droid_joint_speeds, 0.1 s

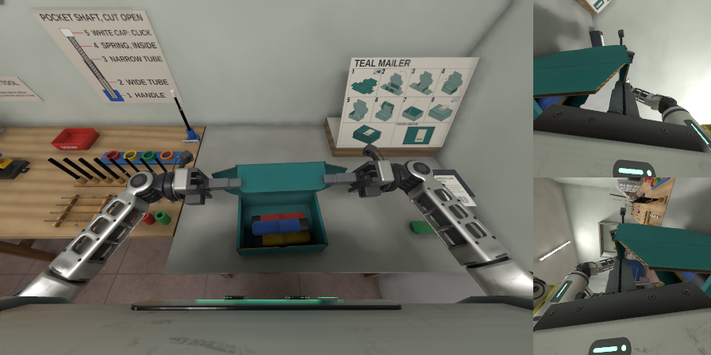R joints 2 40 -12 98 130 -79 -17, 350 -144 977, -5 100 1, 31 2 -95, 2. L joints -1 35 -17 109 121 -63 -13, 339 68 977, 4 -100 1, -31 -1 95, 2. Torso joints 464. Base. Head 0 55. Camera 112 0 1326, 57 0 -82, 0 -100 0

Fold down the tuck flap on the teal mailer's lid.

[0.14, -0.37, 0.13, -0.38, -0.30, -0.34, -1.72, 1.00, 0.06, -0.32, 0.14, -0.34, -0.23, -0.30, -1.72, 1.00, 0.004, 0.000, 0.000, 0.00, 0.00, 0.00]
